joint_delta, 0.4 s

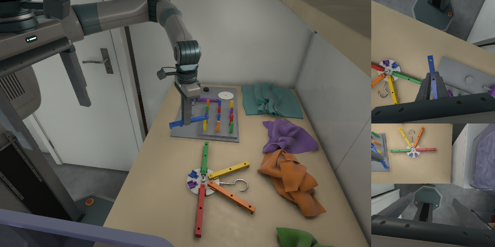R joints 124 25 -96 124 -59 81 -85, 412 -53 358, 0 0 -100, 0 -100 0, 128. L joints 98 55 -110 112 91 -76 -85, 541 317 113, -4 -2 -100, -63 77 1, 15. Torso joints 766. Base. Camera 753 -278 592, -27 74 -62, 95 32 -3

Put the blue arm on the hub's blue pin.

R502500501498502501499500 L452352497491446536170485 T498 B500500500
